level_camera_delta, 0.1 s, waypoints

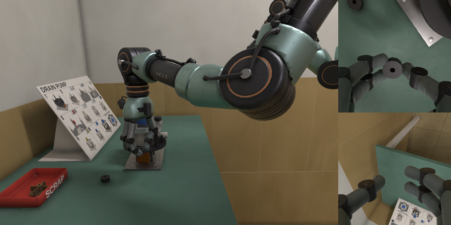R 351 38 1032, -37 84 40, 4 44 -90, 24, tips 0 -21 145, 12 20 146, -12 20 146. L -85 246 584, 0 100 1, 70 -1 72, 16, tips 0 16 145, 12 -17 146, -12 -17 146. Base. Camera 349, -1 24 97, 100 3 0

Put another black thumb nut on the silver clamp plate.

R500500500499500499500t500499500i500500500m500500500 L509449526501491500485t500485494i500512496m500512496 B500500500
